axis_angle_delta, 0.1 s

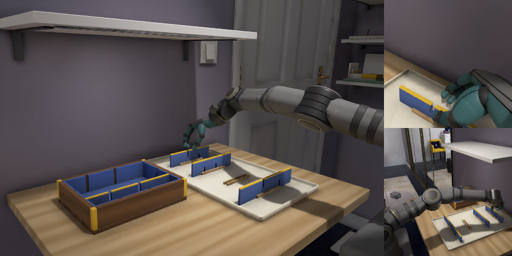R 719 64 60, 0 46 -89, 100 1 0, 24, tips 13 21 104, 18 57 106, 3 58 105. Base. Camera -19 733 360, 72 -65 -23, -67 -74 3

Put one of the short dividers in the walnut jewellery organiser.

position: 0.0 0.0 -1.9; rotation: 0.34 0.79 -0.51 0.1; gripper: 2.4; thumb: 0.0 0.0 0.0; index: 0.0 0.0 0.0; middle: 0.0 0.0 0.0
